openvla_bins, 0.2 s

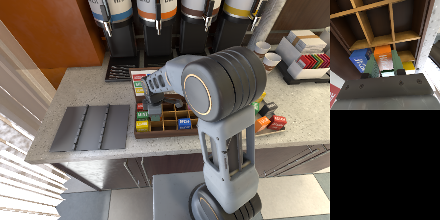R -43 21 709, -1 60 80, 6 80 -60, 32. Base. Head -4 53. Camera 646, 0 -60 -80

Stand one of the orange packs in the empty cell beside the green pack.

128 128 128 128 128 128 128 128 128 128 128 128
